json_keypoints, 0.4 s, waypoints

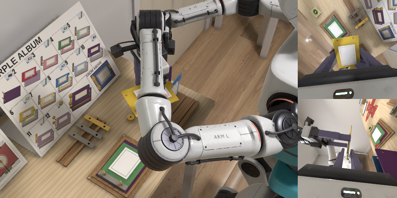R 414 207 1026, -55 84 0, 0 0 -100, 24. L 402 272 1032, 1 0 -100, 90 -44 1, 99. Base. Camera -36 867 1915, 37 -51 -77, -80 -59 0
{"right": {"points": [479.6, 106.4, 1026.1, 413.7, 206.6, 1048.5, 413.7, 206.8, 1004.3]}, "left": {"points": [401.0, 271.2, 1152.4, 455.9, 245.5, 1032.9, 349.1, 298.1, 1031.9]}, "base": [0.0, 0.0, 0.000]}

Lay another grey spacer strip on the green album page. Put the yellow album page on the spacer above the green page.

{"right": {"points": [461.6, 66.8, 1048.3, 382.7, 157.7, 1028.4, 399.0, 152.2, 987.7]}, "left": {"points": [392.4, 387.4, 1040.0, 447.8, 388.0, 920.0, 336.8, 386.8, 920.1]}, "base": [-0.1, 0.0, 0.000]}
